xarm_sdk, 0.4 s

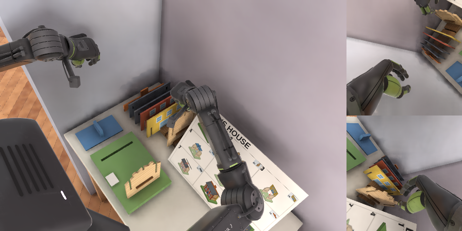R 588 -91 995, 35 -19 -92, 48 87 1, 17, tips 15 31 124, 23 63 125, 6 63 125, -10 40 66, -21 39 59. L 517 241 1120, 26 43 -87, -86 52 0, 18, tips 15 -30 125, 24 -63 125, 6 -63 125, -10 -41 66, -22 -39 60. Base. Camera 7 -214 1744, 56 16 -81, 36 -93 7
right.set_servo_cartesian([588.1, -90.8, 995.2, 179.5, 23.4, 150.8])
right.set_gripper_position(154)
right.move_thumb(15.3, 30.7, 124.3)
right.move_index(23.5, 63.2, 125.2)
right.move_middle(6.1, 63.1, 125.2)
right.move_ring(-9.5, 40.1, 65.9)
right.move_little(-21.2, 39.1, 59.4)
left.set_servo_cartesian([517.2, 240.6, 1120.0, 179.9, 29.8, -121.2])
left.set_gripper_position(163)
left.move_thumb(15.5, -29.8, 124.6)
left.move_index(23.7, -63.4, 125.3)
left.move_middle(6.2, -63.2, 125.0)
left.move_ring(-9.9, -40.6, 66.5)
left.move_little(-21.5, -39.2, 59.9)
base.move(0.0, 0.0, 0.0)

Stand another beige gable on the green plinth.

right.set_servo_cartesian([586.1, -91.6, 937.7, 180.1, 23.2, 151.1])
right.set_gripper_position(97)
right.move_thumb(15.3, 35.7, 124.3)
right.move_index(23.5, 59.2, 125.2)
right.move_middle(6.1, 58.1, 125.2)
right.move_ring(-9.6, 40.1, 66.1)
right.move_little(-20.6, 38.9, 59.2)
left.set_gripper_position(162)
left.move_thumb(15.5, -29.9, 124.6)
left.move_index(24.2, -63.8, 125.4)
left.move_middle(6.2, -63.4, 125.0)
left.move_ring(-9.9, -40.7, 66.3)
left.move_little(-21.1, -39.2, 59.1)
